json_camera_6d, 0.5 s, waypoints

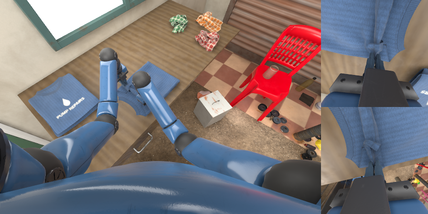R -61 -24 786, 8 39 92, 64 -73 25, 7. L -222 -146 851, 8 39 92, -64 73 -26, 8. Base. Camera 1539, 0 -47 -88
{"right": {"position": [-0.061, -0.024, 0.786], "rotation": [-0.765, -0.567, 0.306, 0.640, -0.726, 0.253], "gripper": 0.007}, "left": {"position": [-0.222, -0.146, 0.851], "rotation": [0.768, 0.565, -0.303, -0.636, 0.728, -0.256], "gripper": 0.008}, "base": [0.000, 0.000, 0.000]}

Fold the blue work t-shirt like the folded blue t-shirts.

{"right": {"position": [-0.066, -0.013, 0.799], "rotation": [-0.765, -0.569, 0.302, 0.644, -0.672, 0.365], "gripper": 0.007}, "left": {"position": [-0.225, -0.135, 0.865], "rotation": [0.768, 0.567, -0.299, -0.641, 0.676, -0.363], "gripper": 0.007}, "base": [0.000, 0.000, 0.000]}
